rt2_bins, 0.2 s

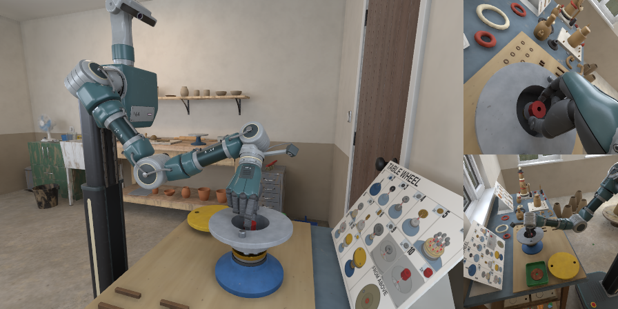R 590 -226 144, 0 -1 -100, 0 -100 1, 18, tips 17 24 124, 15 69 125, 7 45 63, -10 42 56, -22 41 51. Base. Camera 701 -738 400, -29 94 -17, 95 30 1

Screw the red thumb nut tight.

0 128 128 128 128 128 212 201 128 126 128 128 131 128 128 128 128 128 128 128 128 128 128 128 128 128
